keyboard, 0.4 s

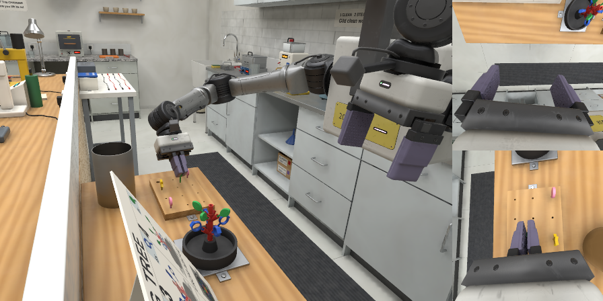R -111 379 789, 35 71 -61, -87 0 -50, 5. L 204 147 384, -17 99 0, -24 -4 97, 94. Camera 1306, 1 37 93, 100 -4 0

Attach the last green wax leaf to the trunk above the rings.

R> d54 r20 s40 i8 q36 j10
